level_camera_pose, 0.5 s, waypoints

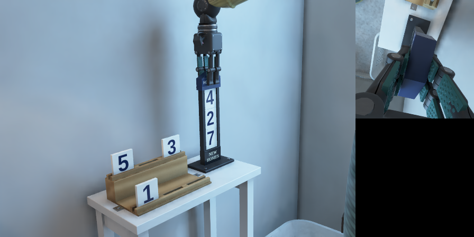R 94 165 1208, -1 100 0, -68 0 73, 25. Camera 459, -1 24 97, 100 5 0
R524541552499600500432500573025

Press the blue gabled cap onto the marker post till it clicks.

R524540552499600500432500573060
